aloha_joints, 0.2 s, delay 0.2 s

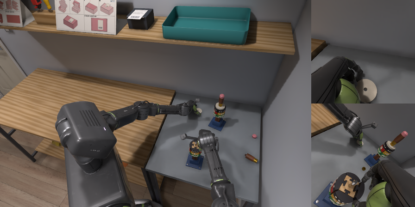R joints 82 14 -93 85 71 -49 24, 503 96 951, -5 3 -100, 60 80 -1, 27, tips 15 17 125, 15 76 125, 6 43 73, -10 40 65, -21 39 58. L joints 55 31 -74 36 16 -39 134, 689 443 786, 59 -12 -80, -21 -98 0, 48, tips 15 -3 124, 15 -90 125, 6 -43 75, -10 -40 66, -21 -39 60. Torso joints 463. Base. Camera 160 -393 1889, 18 67 -72, 92 -37 -11
[0.965, 0.543, -1.289, 0.629, 0.285, -0.681, 2.337, 0.50, 0.015, -0.003, 0.124, 0.015, -0.090, 0.125, 0.006, -0.043, 0.075, -0.010, -0.040, 0.066, -0.021, -0.039, 0.060, 1.430, 0.239, -1.617, 1.487, 1.242, -0.860, 0.425, 0.29, 0.015, 0.017, 0.125, 0.015, 0.076, 0.125, 0.006, 0.043, 0.073, -0.010, 0.040, 0.065, -0.021, 0.039, 0.058, 0.463, 0.000, 0.000, 0.000]

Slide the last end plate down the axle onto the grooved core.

[0.964, 0.543, -1.289, 0.630, 0.285, -0.682, 2.337, 0.50, 0.015, -0.004, 0.124, 0.015, -0.090, 0.125, 0.006, -0.043, 0.075, -0.010, -0.040, 0.066, -0.022, -0.039, 0.059, 1.426, 0.240, -1.619, 1.487, 1.236, -0.856, 0.427, 0.26, 0.015, 0.018, 0.124, 0.015, 0.074, 0.125, 0.006, 0.043, 0.073, -0.010, 0.040, 0.065, -0.021, 0.039, 0.059, 0.463, 0.000, 0.000, 0.000]
